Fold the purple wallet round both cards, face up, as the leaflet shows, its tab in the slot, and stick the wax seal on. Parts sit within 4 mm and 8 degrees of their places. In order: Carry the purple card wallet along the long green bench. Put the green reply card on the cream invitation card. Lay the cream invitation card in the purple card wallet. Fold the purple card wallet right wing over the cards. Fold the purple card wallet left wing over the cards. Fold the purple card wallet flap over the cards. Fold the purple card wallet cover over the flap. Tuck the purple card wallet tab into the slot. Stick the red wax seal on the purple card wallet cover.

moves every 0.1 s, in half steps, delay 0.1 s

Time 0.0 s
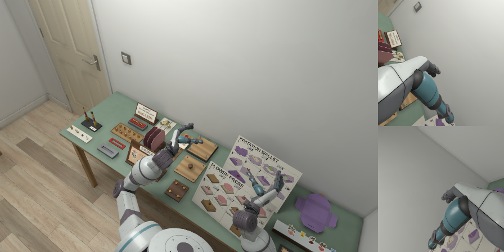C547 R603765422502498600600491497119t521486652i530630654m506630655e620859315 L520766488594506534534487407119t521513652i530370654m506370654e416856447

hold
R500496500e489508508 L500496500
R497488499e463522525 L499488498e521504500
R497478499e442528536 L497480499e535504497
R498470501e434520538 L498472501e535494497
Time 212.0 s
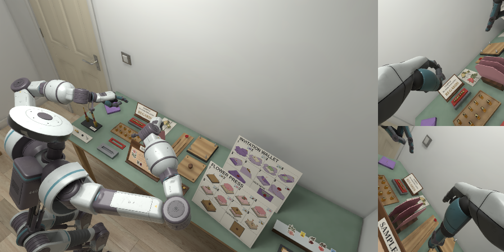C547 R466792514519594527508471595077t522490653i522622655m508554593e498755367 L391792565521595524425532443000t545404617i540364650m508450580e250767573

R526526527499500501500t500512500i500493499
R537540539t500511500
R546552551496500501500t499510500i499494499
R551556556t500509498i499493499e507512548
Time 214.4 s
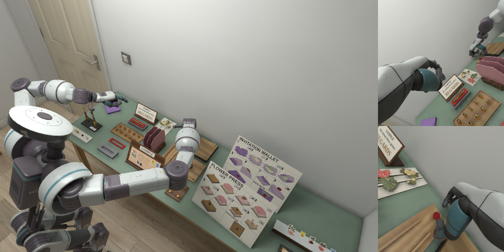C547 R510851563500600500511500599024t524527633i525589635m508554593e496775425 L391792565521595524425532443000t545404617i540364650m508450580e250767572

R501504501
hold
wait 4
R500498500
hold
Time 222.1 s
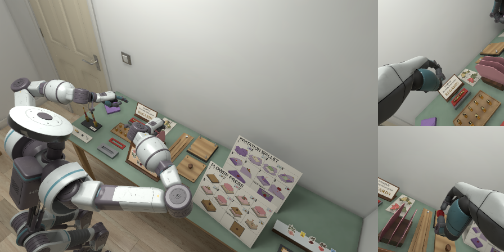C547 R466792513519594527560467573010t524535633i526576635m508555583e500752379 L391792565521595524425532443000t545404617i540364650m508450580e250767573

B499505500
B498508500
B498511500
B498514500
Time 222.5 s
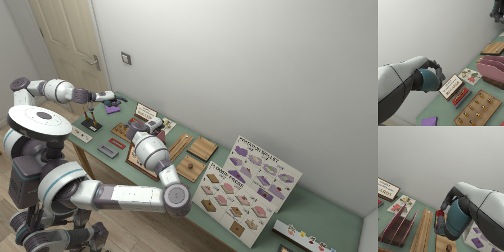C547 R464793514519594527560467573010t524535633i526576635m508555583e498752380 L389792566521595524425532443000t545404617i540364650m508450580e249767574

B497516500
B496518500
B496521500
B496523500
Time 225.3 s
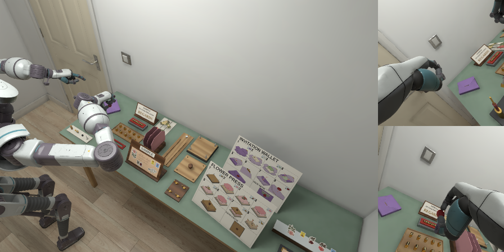C547 R379792570519594527560467573010t524535633i526576635m508555583e415752434 L304792622521595524425532443000t545404617i540364650m508450580e165767628

B495528500
B496526500
B496524500
B496522500
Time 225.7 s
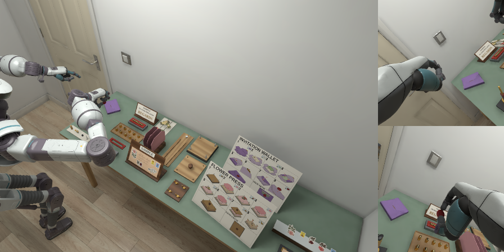C547 R369792577519594527560467573010t524535633i526576635m508555583e404752442 L294792629521595524425532443000t545404617i540364650m508450580e155767636

B496520500
B496517500
B497514500
B498512500
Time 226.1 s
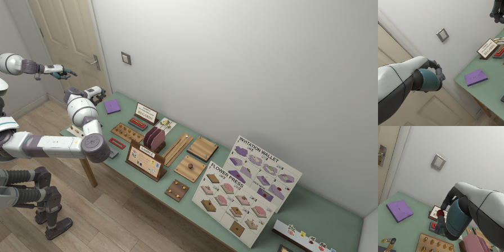C547 R362792581519594527560467573010t524535633i526576635m508555583e397752446 L287792633521595524425532443000t545404617i540364650m508450580e147767640

B499509499
B499506499
B499504500
hold
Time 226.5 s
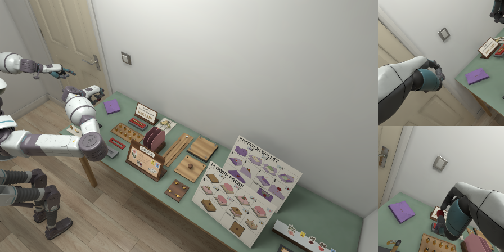C547 R359793583519594527560467573010t524535633i526576635m508555583e393752448 L284792635521595524424532443000t545404617i540364650m508450580e144767643

hold
hold
hold
hold
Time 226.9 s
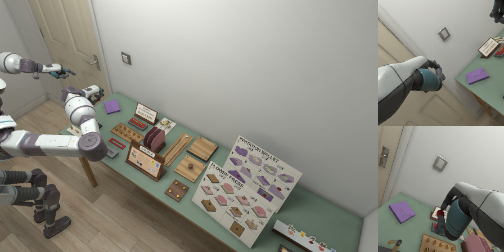C547 R359792583519594527560467573010t524535633i526576635m508555583e393752449 L284792635521595524424532443000t545404617i540364650m508450580e143767643

hold
R500506508
R501512518
R502524531499500501500
R502532542497500503500
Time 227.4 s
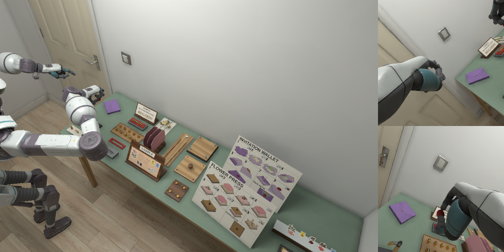C547 R359794585519594527560467573010t524535633i526576635m508555583e393752451 L284792635521595524424532443000t545404617i540364650m508450580e143767643

R502542557498500504500
R503548569498500504500e504516565
R504554574497500503500e500514575
R503554575497500503500
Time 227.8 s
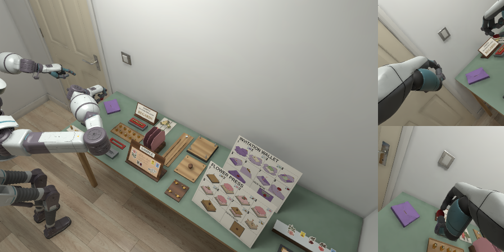C547 R359803597516595525561470573010t524535633i526576635m508555583e394756463 L284792635521595524424532443000t545404617i540364650m508450580e144767643

R503554575498500504500
R503558575498500504500
R503556575498500504500e491524569
R503556572497500506500e487520570
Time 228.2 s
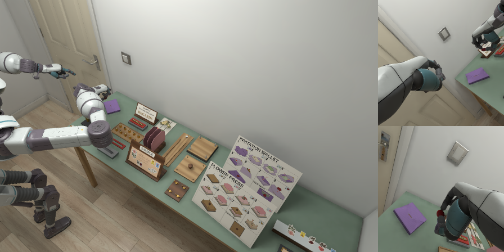C547 R360815613513597523562474574010t524535633i526576635m508555583e393761479 L284792635521595524424532443000t545404617i540364650m508450580e143767643

R503558567494500506500e486522566
R503558561491500505500
R503560555490500507500
R503560552487500507500
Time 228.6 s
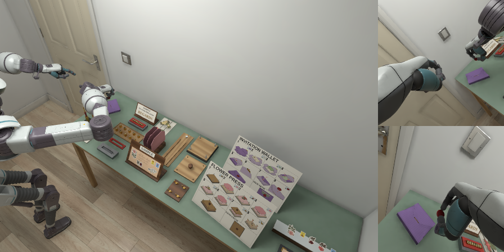C547 R360827628509598517563481575010t524535633i526576635m508555583e390766494 L284792635521595524424532443000t545404617i540364650m508450580e144767643

R505560548486500508500e480514558
R503560544486500508500
R502556537487500507500
R501552530490500504500
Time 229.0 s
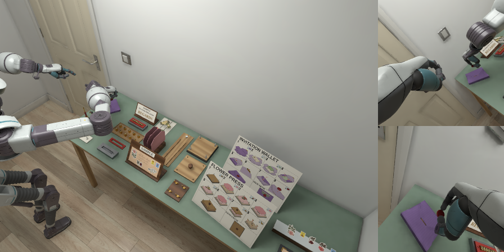C547 R361841638503600506564494577010t524535633i526576635m508555583e386770507 L284792635521595524424532443000t545404617i540364650m508450580e144767643

R502544523494500503500
R501540516497500503500e488514522
R501530507
R499522501500500500500
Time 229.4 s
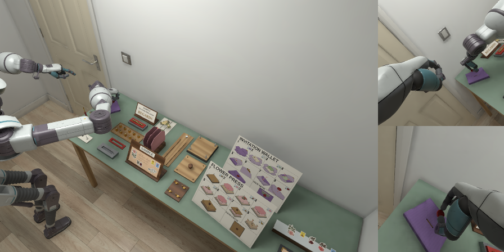C547 R361851643499600500564500577010t524535633i526576635m508555583e382775514 L284792635521595524424532443000t545404617i540364650m508450580e143767643

R500518497
R500510500
hold
R500502500
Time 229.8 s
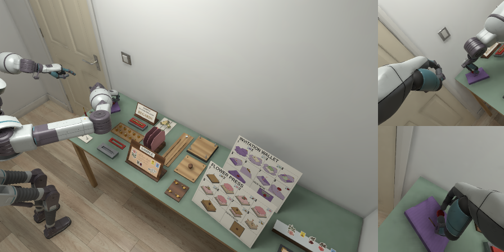C547 R361855643499600500564501577010t524535633i526576635m508555583e382777515 L284792635521595524424532443000t545404617i540364650m508450580e143767643

hold
hold
hold
R500502500
R499506499
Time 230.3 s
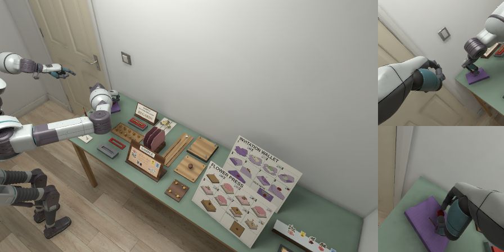C547 R361855643499600500564500577010t524535633i526576635m508555583e382777515 L284792635521595524424532443000t545404617i540364650m508450580e143767643

R497510494500498500500
R497510494
R501496501500500500500
hold
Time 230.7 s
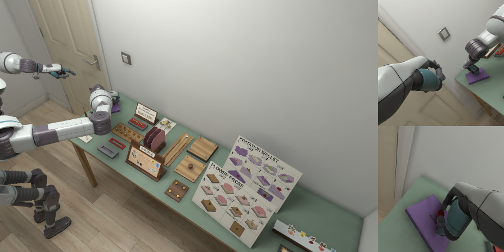C547 R360857642499600500563500577010t524535633i526576635m508555583e382778514 L284792635521595524424532443000t545404617i540364650m508450580e143767643

hold
R500500500
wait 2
R500502500
R499506499
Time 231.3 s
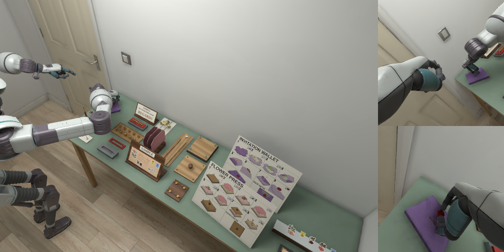C547 R360856643499600500564500577010t524535633i526576635m508555583e382777514 L284792635521595524424532443000t545404617i540364650m508450580e143767643

R497508497
R497508497499498499500
R497508497
R499508499
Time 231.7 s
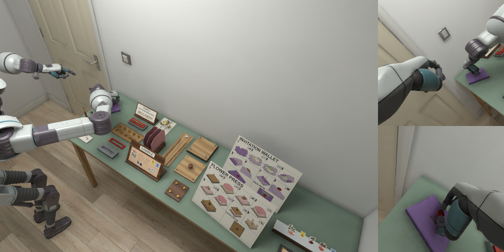C547 R360857643500600500563500578010t524535633i526576635m508555583e382778514 L284792635521595524424532443000t545404617i540364650m508450580e143767643

R500508500
R500508500
R500506500
R500504500
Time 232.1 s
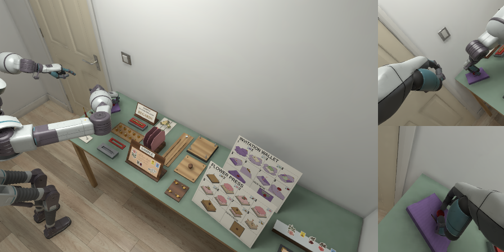C547 R360859642500600499563500578010t524535633i526576635m508555583e381779514 L284792635521595524424532443000t545404617i540364650m508450580e143767643

R500504500
R500506500
hold
R500500500
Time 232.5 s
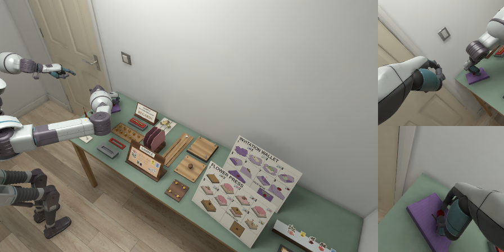C547 R360860642500600499563500578010t524535633i526576635m508555583e381780514 L284792635521595524424532443000t545404617i540364650m508450580e143767643

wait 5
Ri500498499
Rt500501500i500499500
Rt500499500i500501500
hold
Rt500498500i500502500
Rt500498500i500502500
Rt500497500i499504500
Rt500499500
hold
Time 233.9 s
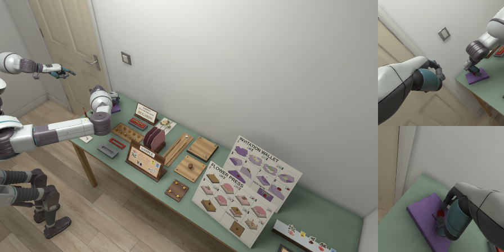C547 R360860642500600499563500578014t524533633i526579635m508555583e381780514 L284792635521595524424532443000t545404617i540364650m508450580e143767643

Rt500501500i500501500
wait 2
R500492500
R500486497499500501500
R495486491496500504500i500502500m500500504
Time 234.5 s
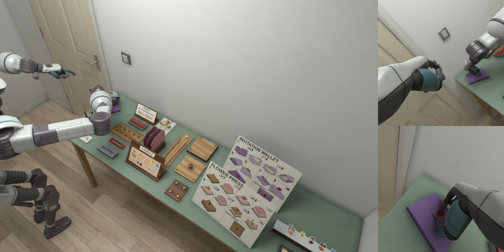C547 R360859642500600499563500578015t524533633i526581635m508555583e381780514 L284792635521595524424532443000t545404617i540364650m508450580e143767643

R489492486493500507500t500501500m500500507
R488496484490500510500i500501500m500500507
R488496484490500510500m500500505
R493500490m500500503
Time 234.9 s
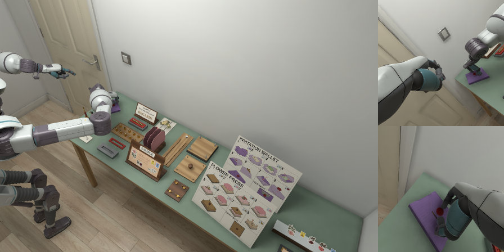C547 R358857639495600494563507578015t524533634i526583635m508554589e382778514 L284792635521595524424532443000t545404617i540364650m508450580e143767643

R497504497m500500502
R500508500
R501506501m500500501
R500504500
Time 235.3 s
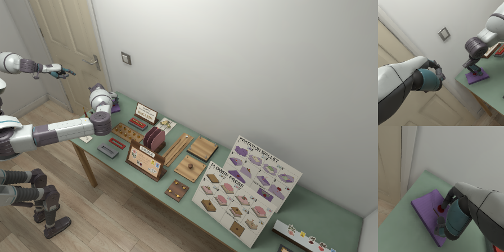C547 R357858638493599492562510577014t524534633i526582635m508554592e382778513 L284792635521595524424532443000t545404617i540364650m508450580e143767643

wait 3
R500502500
R500504500
R500506500
R500508500
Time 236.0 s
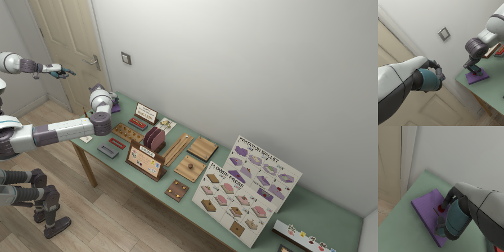C547 R357858638493599492562510577014t524534633i526582635m508554593e382779513 L284792635521595524424532443000t545404617i540364650m508450580e143767643

hold
hold
R499506499i499501501
hold
hold
Ri499501502
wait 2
R500500500500500500500 L503500503
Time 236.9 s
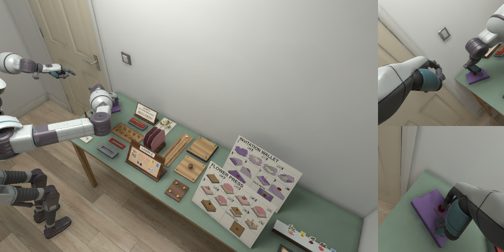C547 R357858638493600493562510577014t524534633i526582635m508554593e382779513 L284792635521595524424532443000t545404617i540364650m508450580e143767643

hold
R504502507503500497500
R507502513506500494500
R510502516509500492500i499501500
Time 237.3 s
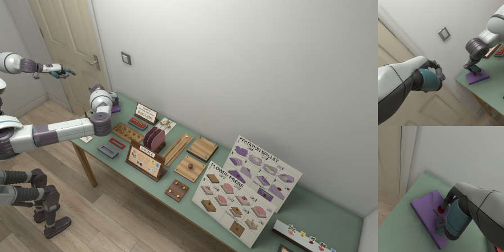C547 R357858639495600495563507578014t524534633i526582636m508554593e382779513 L284792635521595524424532443000t545404617i540364650m508450580e144767643

R510504516509500492500
R505510511
R501512504i500500499
R499508499
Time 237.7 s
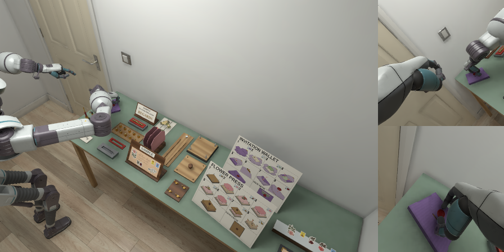C547 R359859642499600499563501578014t524534633i526582635m508554593e381781514 L284792635521595524424532443000t545404617i540364650m508450580e144767643

R496506493
R496504493
R494504494
hold
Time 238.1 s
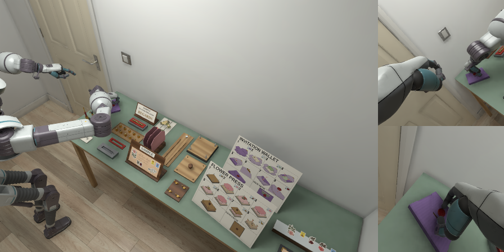C547 R359860641499600500563501578014t524534633i526583635m508554593e382782513 L284792635521595524424532443000t545404617i540364650m508450580e144767643

Ri500499501
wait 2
R499502499t500496500i499504501
R500496497500500500500t500493500i499509501
R500482497t500490502i498514502e504484496
R502464496501500499500t498489507i497516507e507474493
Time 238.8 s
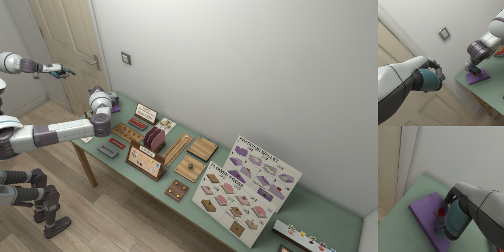C547 R358859641500600500563500578019t524530633i525586635m508554593e382782513 L284792635521595524424532443000t545404617i540364650m508450580e144767643

R500442492503500497500t497489513i497511512e510468487
R500430486504498496500t498489515i498508515e512466483
R502412484506498494500t499493512i499504512e515456475
R500404480506498494500t502496506i500502506e516450471
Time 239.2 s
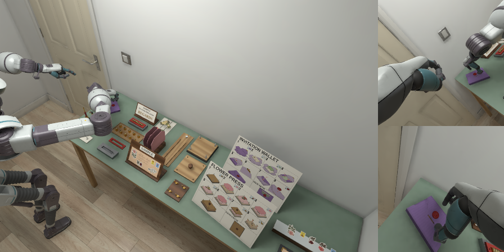C547 R359848639502600502563497578042t521516646i521603648m508554593e384775510 L284792636521595524424532443000t545404617i540364650m508450580e144767643

R499398479506500494500e513450473
R499400479507500496500t500498501e512454472
R500398477507498496500e511452471
R501402475506498494500e511454468
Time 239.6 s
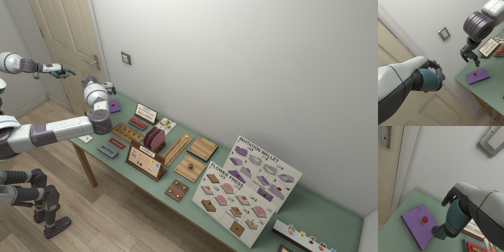C547 R359826635506599508562490578047t523512653i521605654m508554593e387764504 L284792636522595524425532443000t545404617i540364650m508450580e144767643

R501408466506498494500t499499500e511456462
R501424455506498494500e512462452
R504438438509500495500
R504450424509500495500
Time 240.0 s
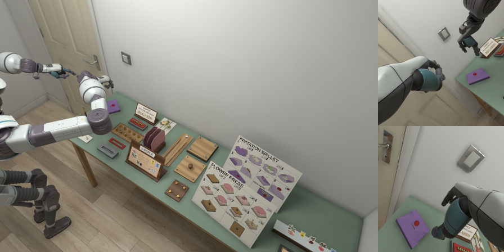C547 R359807627510599513560483578049t521511653i521605654m508554593e390755494 L284792636522595524424532443000t545404617i540364650m508450580e144767643

R506462411507498493500
R506472403507498493500e515494397
R505478401509498495500e509496394
R503480402507498496500e504496394
